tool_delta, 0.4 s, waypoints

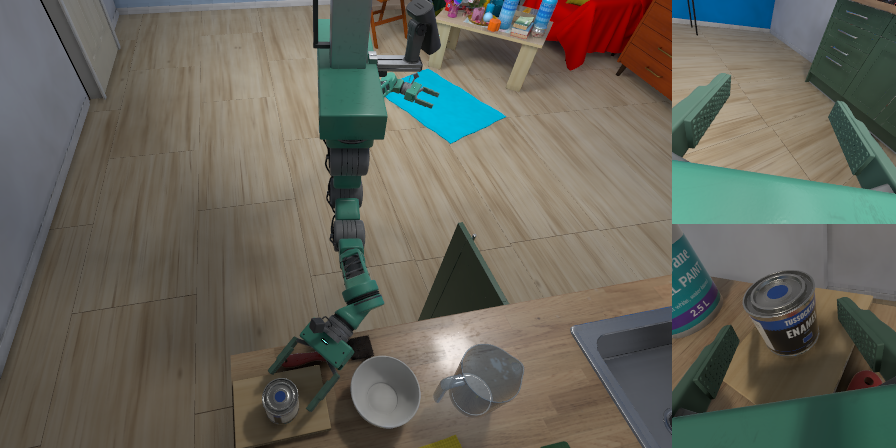R -63 872 286, -63 30 -72, -75 0 66, 104. L 529 1108 1779, 90 13 -42, -43 0 -90, 104. Base. Camera 1333, 3 76 65, 100 -3 0

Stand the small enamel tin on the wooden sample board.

R523499415500500500500 L500500500500500500500 B500500500
